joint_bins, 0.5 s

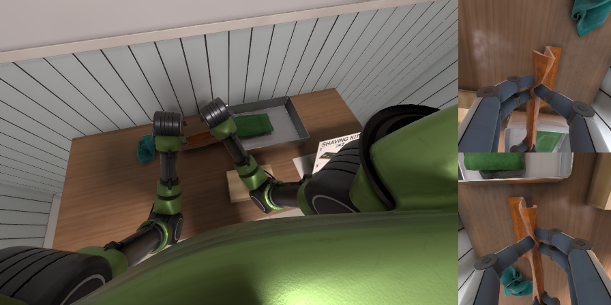R joints -23 8 124 -16 -92 -162, 501 -78 201, 3 0 -100, -100 2 -3, 0, tips 0 -8 142, 12 8 145, -12 8 144. L joints -24 9 122 -15 -91 -163, 504 65 200, 3 0 -100, 100 -2 3, 0, tips 0 7 142, 12 -8 145, -12 -9 144. Torso joints 701. Base. Camera 92 -19 835, 41 -13 -90, -31 -95 0

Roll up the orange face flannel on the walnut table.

126 137 142 126 109 122 0 128 128 128 128 128 128 128 128 128 125 136 142 123 109 124 0 128 128 128 128 128 127 128 128 128 128 128 128 128
